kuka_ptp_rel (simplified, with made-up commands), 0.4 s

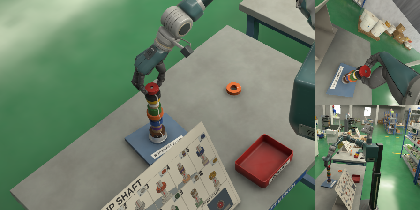R joints 109 30 -117 99 93 -35 16, 558 33 263, 0 0 -100, 59 80 0, 33, tips 14 24 124, 23 73 126, 5 71 124, -11 43 56, -22 42 51. Torso joints 753. Base. Camera -86 976 1396, 38 -57 -73, -87 -48 -8

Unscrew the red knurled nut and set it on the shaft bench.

PTP_REL {A1 -11.42, A2 -0.66, A3 14.59, A4 -13.41, A5 23.76, A6 -17.54, A7 -52.39}
GRIP(18.3)
SET_thumb({thumb_x -0.4, thumb_y -3.2, thumb_z 1.1})
SET_index({index_x -0.2, index_y 1.0, index_z 0.3})
SET_middle({middle_x 0.8, middle_y 1.0, middle_z 1.1})
SET_torso({t1 -1.1})
